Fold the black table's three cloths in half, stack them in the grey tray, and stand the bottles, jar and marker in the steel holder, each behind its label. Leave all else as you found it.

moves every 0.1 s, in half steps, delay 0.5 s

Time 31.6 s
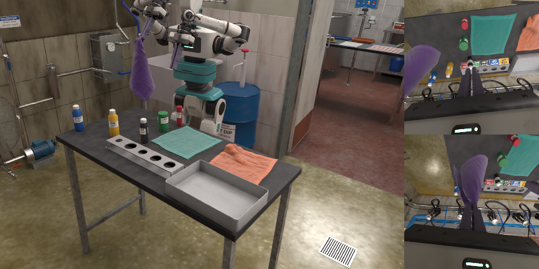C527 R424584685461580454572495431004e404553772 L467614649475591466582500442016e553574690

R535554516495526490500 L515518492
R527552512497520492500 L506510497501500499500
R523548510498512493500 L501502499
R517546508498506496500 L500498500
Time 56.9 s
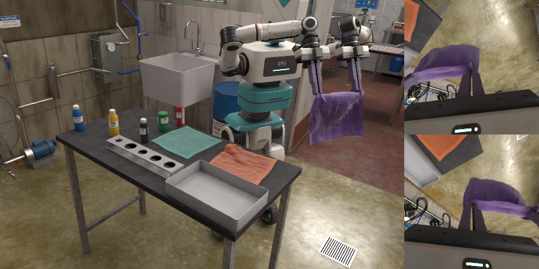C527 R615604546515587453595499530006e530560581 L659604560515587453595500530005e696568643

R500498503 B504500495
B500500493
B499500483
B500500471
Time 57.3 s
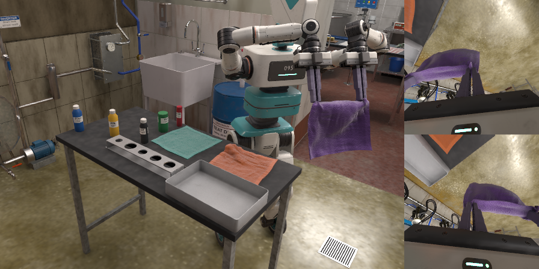C527 R606604525510587452598499519006e527560570 L652604533509587451598500519005e698568614

B500500461
R497500500 L499500499 B500500452
R496500502 B500500444
B500500437
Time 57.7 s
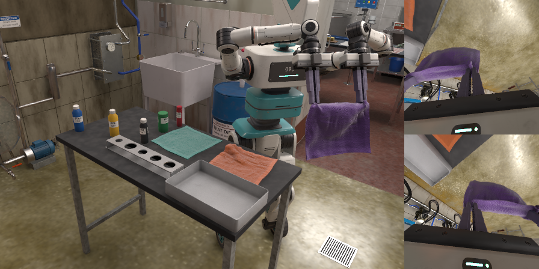C527 R604604520508587451599500516006e526560568 L650604527508587451599500516005e697568608

B500500431
L500500500 B500500427
B499500424
B499500423
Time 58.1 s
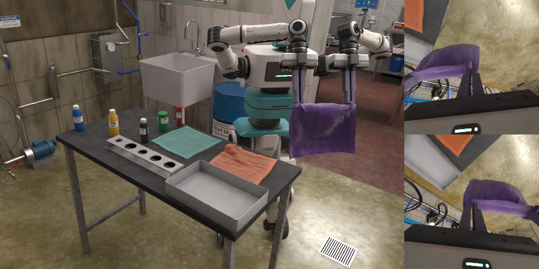C527 R587604520502587450600500504006e516560577 L633604522502587450600500504005e691568597

L499498501 B499500424
B499501426
B499501429
L503500500 B500500433
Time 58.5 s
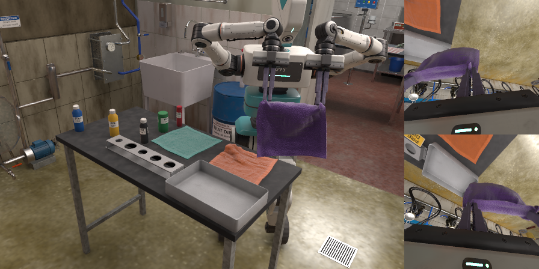C527 R558604525492587451599500483006e500560596 L604604517491587451599500483005e676568578

R500500500500502503500 B500500440
B500500448
B499500457
R501498501500500500500 B499500466
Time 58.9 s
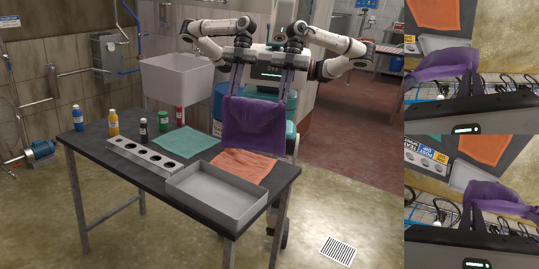C527 R527604538481587454592499460006e488560620 L570604519480587454592500460005e654568562

L503500500 B500500476
R501500499 L504500498 B500500487
Re506494500 L504500496e506494503
R501500499
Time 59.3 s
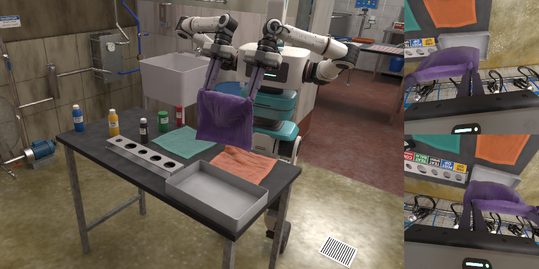C527 R506604553472587459582500443006e483560641 L544604527472587459583500444005e635568553

hold
hold
hold
R500500500 L500500500
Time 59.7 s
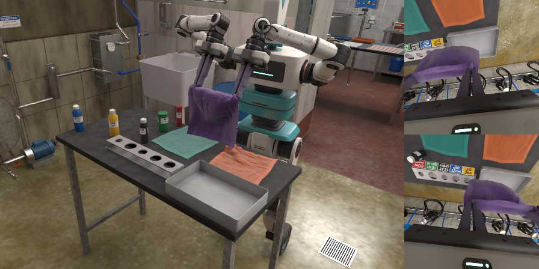C527 R498604561469587461578500437006e482560650 L534604531469587461578500438005e627568550

hold
hold
hold
hold
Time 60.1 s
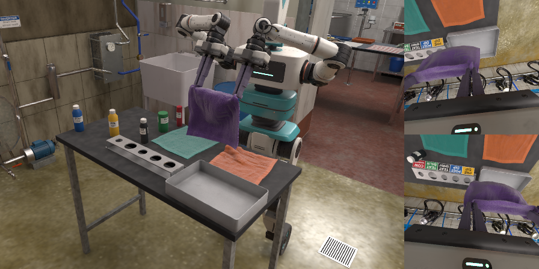C527 R498604560469587461578500437006e482559650 L535604531468587461578500437005e628567551

hold
hold
hold
hold
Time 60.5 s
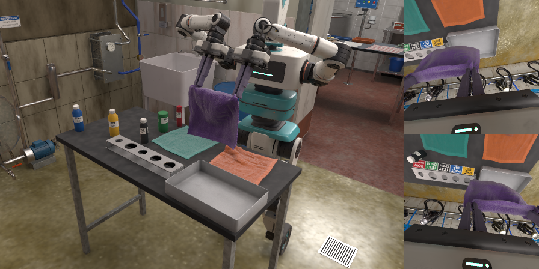C527 R498604560469587461578500437006e482559650 L535604531469587461578500437005e628567551

hold
hold
R501504496 L503504494
R505508488 L505508488
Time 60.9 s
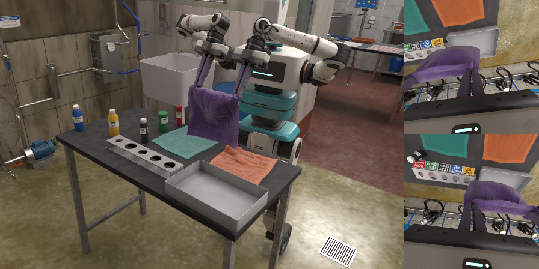C527 R498604560469587461578500437006e482559650 L535604531469587461578500437005e628567551

R508516477 L509516476
R510522468 L513522466
R514528456 L517528453
R519532444 L520532443
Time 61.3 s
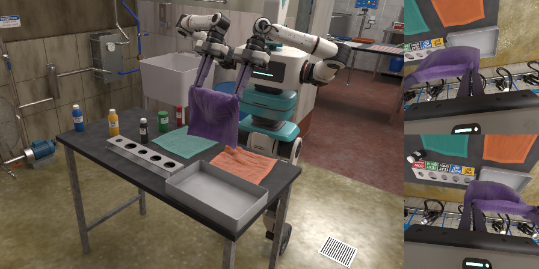C527 R498604560469587461578500437006e482559650 L535604531469587461578500437005e628567551

R523536434 L524536433
R525538428 L527538427
R523536431 L524536430
R519532438 L522532438e518518492
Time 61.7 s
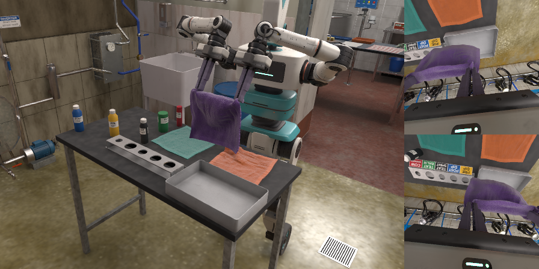C527 R500607556469587461578500437006e484560646 L536607526469587461578500437005e630569549

R516524450 L519524450499502499500
R514518461 L514516461
R507512474 L510512474
R504508484 L506508484
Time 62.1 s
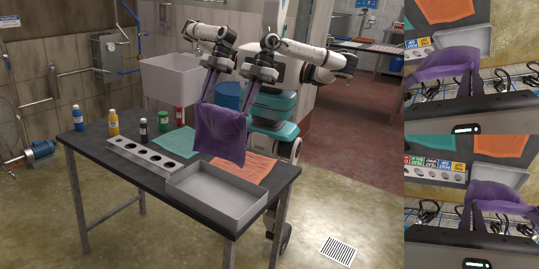C527 R505615542469587462578500437006e491564634 L541615512469587462578500437005e635576545

R501502493 L502504491
hold
hold
hold
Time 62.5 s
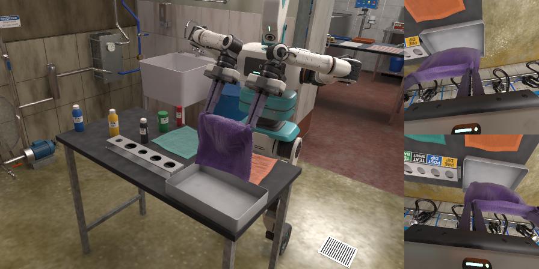C527 R509621530469587462578500437006e499568624 L545621501468587462577500436005e637580544

hold
hold
hold
hold
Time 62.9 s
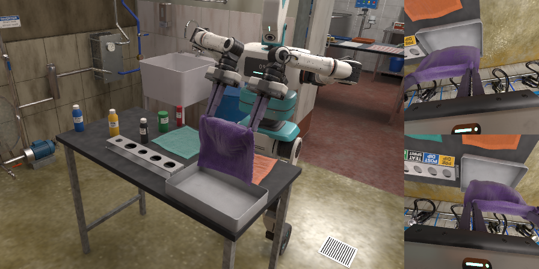C527 R510622528469587461578500437006e500569622 L546622498469587461577500437005e638581544

R500506503 L503506503
R503516506 L507518507
R509530511 L512536511
R513540515 L516550515
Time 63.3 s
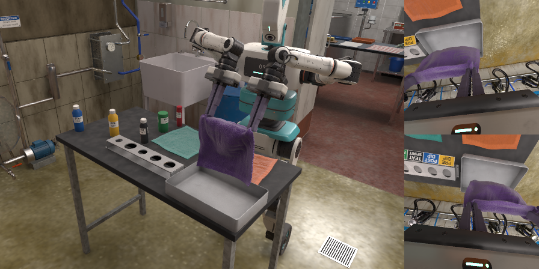C527 R510622528469587461578500437006e500569623 L546622498469587461577500437005e638581544

R518550519 L521560519
R521556522 L522566523e534524496
R519556520 L524568525e532522497
R518558519 L522570520e530524497
R509558508 L510566510e517526497
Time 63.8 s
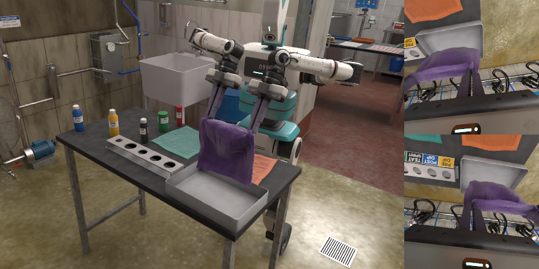C527 R511625529469587461578500437006e499570623 L547626500469587461577500437005e640582543

R497554494 L498562496e501526496
R481554477 L484558477e483522495
R469552460 L470552459
R458552451 L458548448
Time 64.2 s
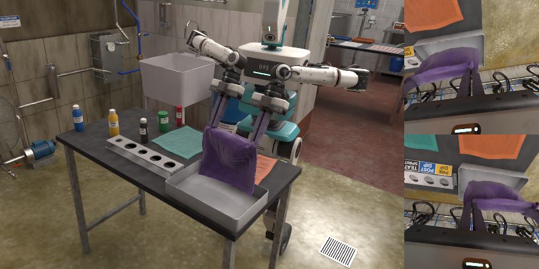C527 R515637534468586461578500437006e496573623 L552640505469587461577500437005e647588542

R454550444 L454548444
R452548442 L454546441
R452548442 L454544441
R455544448 L457540447
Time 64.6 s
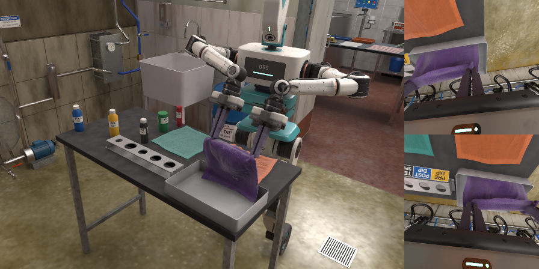C527 R515649532468587461578500437006e496578621 L552654504469587461577500437005e647593541

R460538455 L463534455
R472526466 L475524466
R482514478 L485514478
R491506489 L494506489
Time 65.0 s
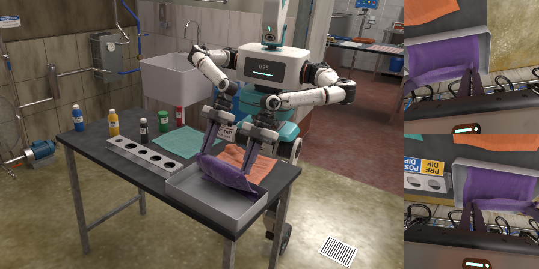C527 R505661521469587462578500437006e499589615 L542664492469587462577500437005e634600540

hold
hold
L500500500
hold
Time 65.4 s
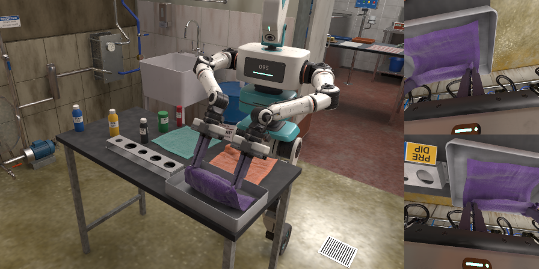C527 R497669511469587462578500437006e506599610 L534672483469587462577500437005e622606542

hold
R505506507 L506506505e506496497
R512516517503502500500 L512514514501500499500e514496497
R521530530506502497500 L521526525504500496500e522502496
R530542541505500494500 L528536534507500495500e527504495
R533548544505500494500 L530542538508500494500
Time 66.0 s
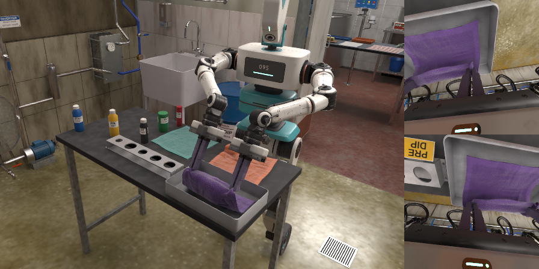C527 R496670510469587461578500437006e507600610 L533673481469587461577500437005e620606542

R531548543508500494500 L528544537508500494500
R530550538511500494500 L525544532508500491500
R525546532510500493500 L521540525508500491500
R516540523508500494500 L516536521508500494500
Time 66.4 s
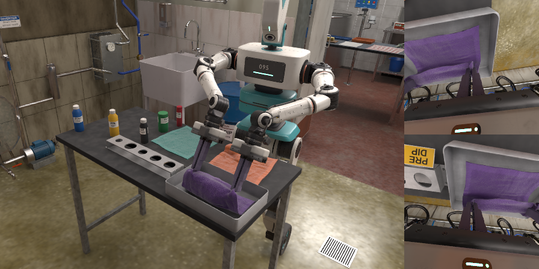C527 R498672512469587462577500437006e505600611 L535675483469587462577500437005e623606542

R509534517507500495500 L512530514506500497500
R507524510 L507520507503500497500
R503514506503500497532 L504512501503502497533
R496506507 L506504497
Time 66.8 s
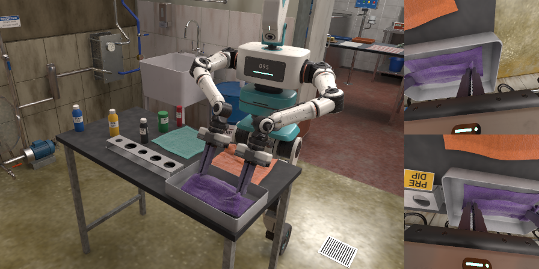C527 R506684523473591468578500437006e501602613 L542685492474591468578500437005e628609541

R489502509 L510500493
L510500493
L508500494499498499500
R500498500
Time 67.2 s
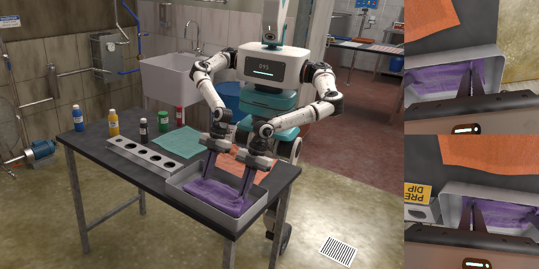C527 R509691526477593472578500437006e501605613 L544692495477593472578500437005e628611541

hold
hold
hold
hold
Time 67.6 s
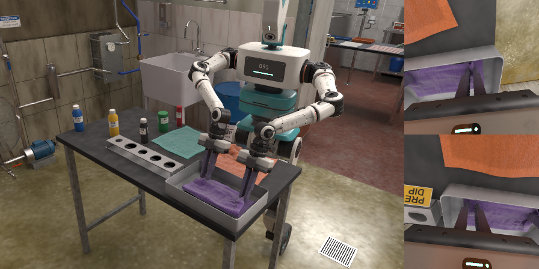C527 R508693528478593472578500437028e499606614 L546693495477593473577500437019e629612541

hold
R500492500 L501492499
R499480501 L503480497
R496462507 L503462500
R493446513500500500506 L500450508500502500512
R491438527504500498500 L497450527500504500500e514466497
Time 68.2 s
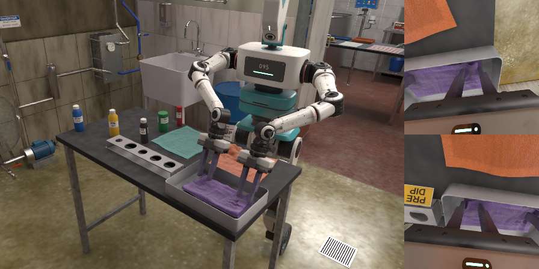C527 R508693528478593472578500437038e499605614 L546693495478593472578500437038e629612541

R492438547507498495500e464450530 L493458548501506499500
R489450568508496494500 L489474571501510499500
R485466587512496492500 L482490590501512499500
R483482598514494491500 L481498600503512497500
